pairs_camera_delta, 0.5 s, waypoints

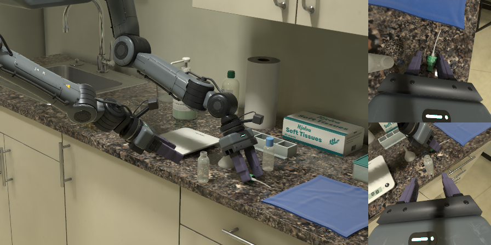R -29 80 1624, 77 48 41, 29 32 -90, 60. L 185 143 1677, 38 92 -11, -71 21 -67, 40. Base. Camera 694, 2 -95 -32

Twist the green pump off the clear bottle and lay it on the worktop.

L: position x=-5 y=-31 z=-5 | base forward=+0 left=+0 turn_left=+0.0
